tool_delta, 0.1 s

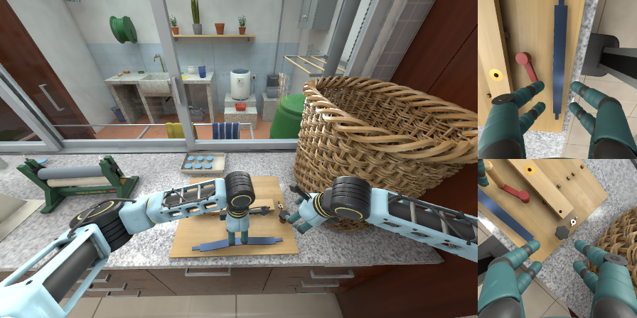R 191 469 279, -15 91 38, 65 -20 73, 49, tips 19 -33 131, 19 33 131, -19 33 131, -19 -33 131. L -10 517 244, -5 100 2, 12 3 -99, 38, tips 19 27 131, 19 -27 131, -19 -27 131, -19 27 131. Base. Camera 631, 0 65 76, 100 0 0

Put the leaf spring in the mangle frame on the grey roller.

R500500500500500500501t500500500i500501500m500500500r500500500 L515504503497499505501t500500500i500500500m500500500r500500500 B500500500
